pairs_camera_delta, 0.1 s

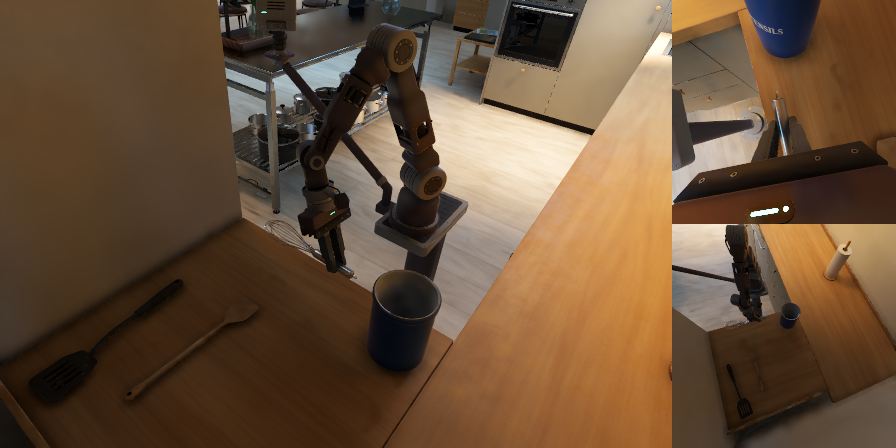R 0 89 947, 20 89 42, -65 44 -62, 20. Camera 730, 5 -78 -62

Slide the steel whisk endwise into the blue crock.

position x=+9 y=-17 z=-22 rotation rx=-3.3 ry=+0.7 rz=-3.2 grip=-20
